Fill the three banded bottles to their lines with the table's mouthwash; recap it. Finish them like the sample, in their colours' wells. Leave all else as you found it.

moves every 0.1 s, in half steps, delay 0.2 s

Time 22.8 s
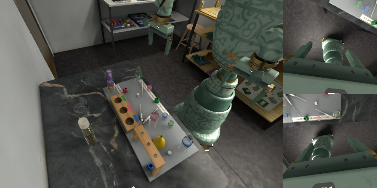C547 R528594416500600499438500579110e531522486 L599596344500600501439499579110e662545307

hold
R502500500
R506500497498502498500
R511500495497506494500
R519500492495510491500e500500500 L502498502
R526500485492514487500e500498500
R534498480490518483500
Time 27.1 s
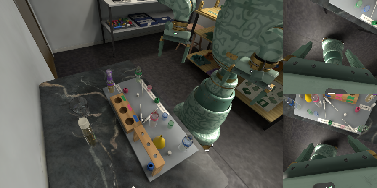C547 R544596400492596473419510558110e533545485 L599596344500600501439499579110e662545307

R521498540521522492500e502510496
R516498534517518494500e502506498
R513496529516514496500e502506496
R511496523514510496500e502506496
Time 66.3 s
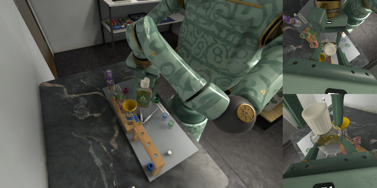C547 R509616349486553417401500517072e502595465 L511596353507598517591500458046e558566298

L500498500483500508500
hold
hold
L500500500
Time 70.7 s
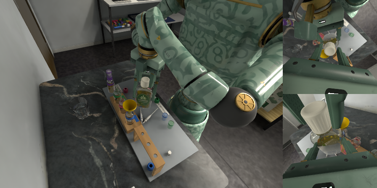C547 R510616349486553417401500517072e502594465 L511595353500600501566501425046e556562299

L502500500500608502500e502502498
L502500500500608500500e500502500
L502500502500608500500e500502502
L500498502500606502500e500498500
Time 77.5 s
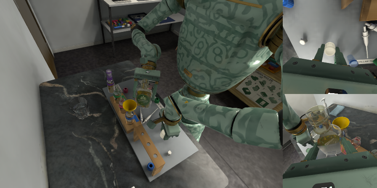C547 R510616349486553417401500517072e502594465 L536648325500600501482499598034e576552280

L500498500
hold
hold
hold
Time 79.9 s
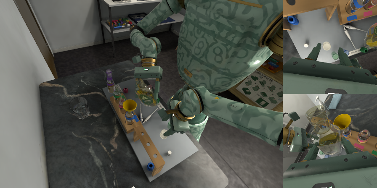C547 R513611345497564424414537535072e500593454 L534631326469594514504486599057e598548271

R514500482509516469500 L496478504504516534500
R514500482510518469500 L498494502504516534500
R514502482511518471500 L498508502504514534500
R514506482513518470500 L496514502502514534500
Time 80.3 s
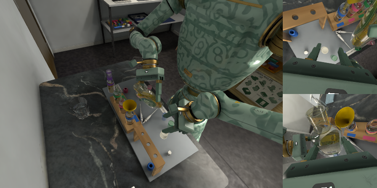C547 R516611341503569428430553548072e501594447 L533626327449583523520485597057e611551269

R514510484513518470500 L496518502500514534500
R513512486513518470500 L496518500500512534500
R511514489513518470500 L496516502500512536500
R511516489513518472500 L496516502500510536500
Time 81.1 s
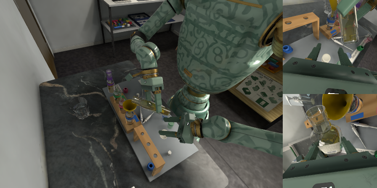C547 R521616334517577438470564571072e503594437 L532633328422551535540498591057e628568275

hold
R502498500
hold
hold
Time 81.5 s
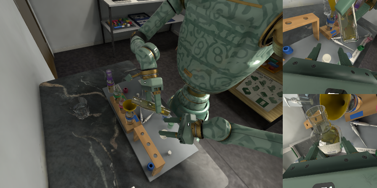C547 R521616335517577438471564571072e503594438 L531633328421551535540499592057e628568275

hold
hold
hold
hold
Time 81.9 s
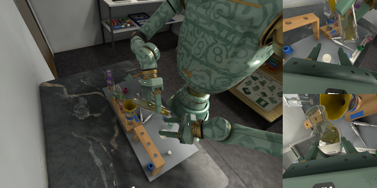C547 R521616335517577438471564571072e503594437 L531633328421551535540499592057e628568275

hold
hold
hold
hold
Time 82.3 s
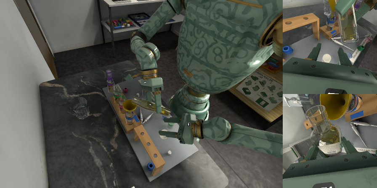C547 R521616335517577438471564571072e503594437 L531633328421551535540499592057e628568275

hold
R504490502498500486500
R508484501499500472500
R508480501501500470500
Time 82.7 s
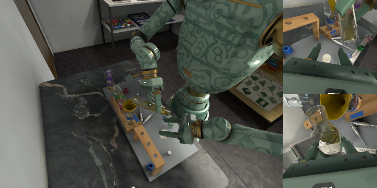C547 R521616335518577438471564571072e503594438 L531633328421551535540499592057e628568275

R506478499499500472500
R504480500499500478500
R502484502500500484500
R502490502499500490500
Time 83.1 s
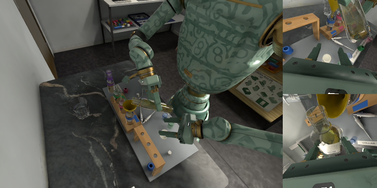C547 R522612334534571438486569571072e502593438 L531633328421551535540499592057e628568275

R502494500499500494500
hold
R500496502
R500496502
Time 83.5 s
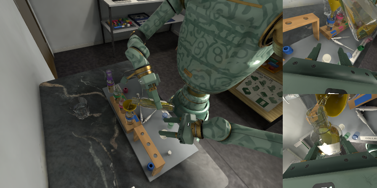C547 R523611334539568438491570571072e502593438 L531633328421551535540499592057e628568275

R500496502500500498500
hold
hold
R500496500500500498500
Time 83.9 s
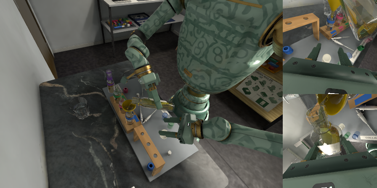C547 R523610335539568438491570571072e502593438 L531633328421551535540499592057e628568275

hold
hold
R502498502
R502496502500500498500
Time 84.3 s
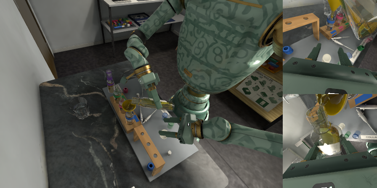C547 R523610334540567438492570571072e502593438 L531633328421551535540499592057e628568275

hold
hold
hold
R500498500500500498500
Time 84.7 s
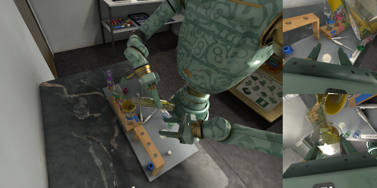C547 R523610335540567438492570571072e502593438 L531633328421551535540499592057e628568275

hold
R502496500
R502496502
R500496502500500498500
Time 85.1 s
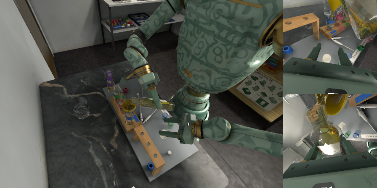C547 R523610334541567438493570571072e502593438 L531633328421551535540499592057e628568275

hold
hold
hold
R502504500499500506500
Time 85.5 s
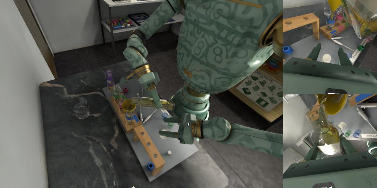C547 R523609335542566438494570571072e502593438 L531633328421551535540499592057e628568275

R500512500500500514500
R498514502500500518500
R498512502500500518500
R498512502500500516500
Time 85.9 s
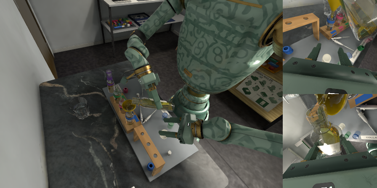C547 R523611334537569438489570571072e502593438 L531633328421551535540499592057e628568275

R498508500501500512500
R498504500501500508500
R500502500499500506500
hold
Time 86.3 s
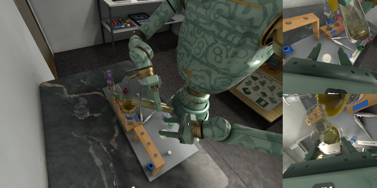C547 R522613335529573438482568571072e502593438 L531633328421551535540499592057e628568275

hold
hold
hold
hold
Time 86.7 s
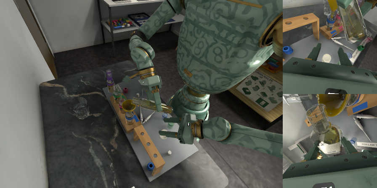C547 R522614334528573438480568571072e503594438 L531633328421551535540499592057e628568275

hold
hold
hold
hold
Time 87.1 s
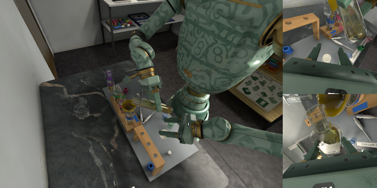C547 R522614334528573438480568571072e503594438 L531633328421551535540499592057e628568275

hold
hold
hold
hold
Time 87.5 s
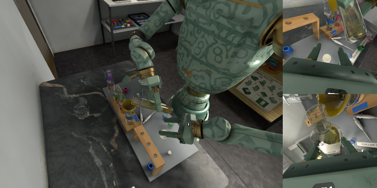C547 R522614334528573438480568571072e503594438 L531633328421551535540499592057e628568275

hold
hold
R502488502501500488500
R504476502501500474500
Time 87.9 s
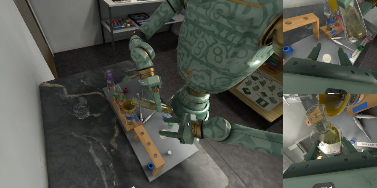C547 R522614334528573438480568571072e503594438 L531633328421551535540499592057e628568275

R504476502499500476500
R502482500498500482500
R502488500499500488500
R502490500501500492500
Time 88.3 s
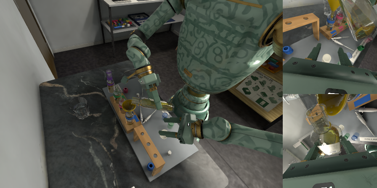C547 R523610335538568438490570571072e502593439 L531633328421551535540499592057e628568275

R502494500499500494500
hold
R500498502
hold
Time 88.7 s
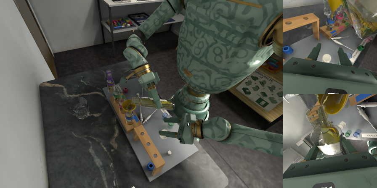C547 R523609334542565437495571570072e502593438 L531633328421551535540499592057e628568275

hold
R500498500502500498500
R500496500
R502498502500500500500
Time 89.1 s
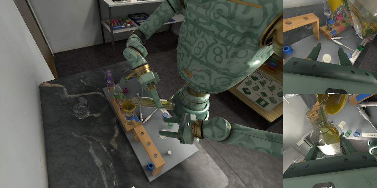C547 R523609335543565437495571570072e502593438 L531633328421551535540499592057e628568275

R502504502499500508500
R500512502500500514500
R498514500500500518500
R498514500500500518500
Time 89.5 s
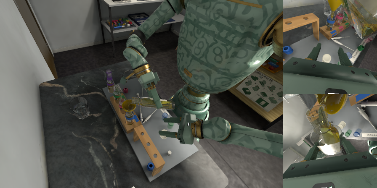C547 R523609335540567438493570571072e502593438 L531633328421551535540499592057e628568275

R498510500500500516500
R498508502499500512500
R500506502501500508500
R500504502501500506500
